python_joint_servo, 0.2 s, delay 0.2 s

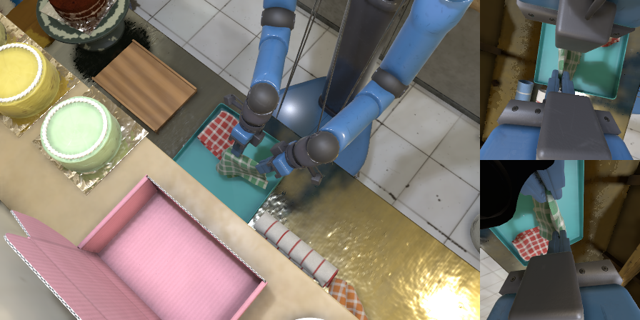R joints -34 17 97 -16 -96 -65, 540 22 997, 41 -6 -91, 91 10 40, 3. L joints 0 3 111 30 -87 -86, 529 108 1001, 40 -49 -77, -91 -10 -41, 9. Torso joints 776. Base. Camera 788 346 2078, -20 -26 -94, -69 73 -5
right.servo_j([-0.595, 0.295, 1.700, -0.286, -1.668, -1.139])
right.gripper.move(0.003)
left.servo_j([0.004, 0.047, 1.941, 0.518, -1.519, -1.493])
left.gripper.move(0.009)
torso.move(0.776)
base.move(0.000, 0.000, 0.000)

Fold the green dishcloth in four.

right.servo_j([-0.599, 0.296, 1.699, -0.291, -1.670, -1.135])
right.gripper.move(0.004)
left.servo_j([0.008, 0.045, 1.945, 0.521, -1.520, -1.496])
left.gripper.move(0.005)
base.move(0.000, 0.000, -0.001)
